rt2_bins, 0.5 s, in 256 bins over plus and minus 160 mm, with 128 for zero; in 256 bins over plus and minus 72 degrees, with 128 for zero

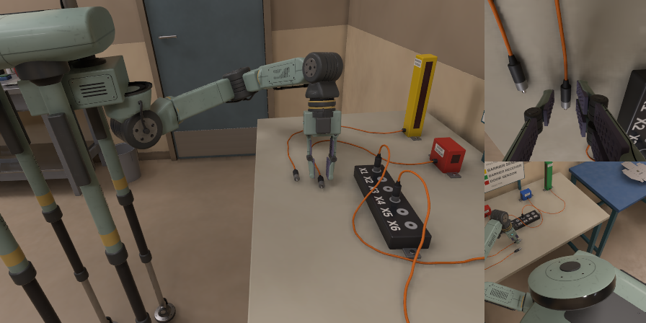R 661 -246 34, -10 -24 -97, 93 -36 0, 29. Base. Camera 345 -847 437, 17 86 -48, 97 -24 -9

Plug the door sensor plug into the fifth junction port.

0 128 128 121 128 128 128 194 128 128 128
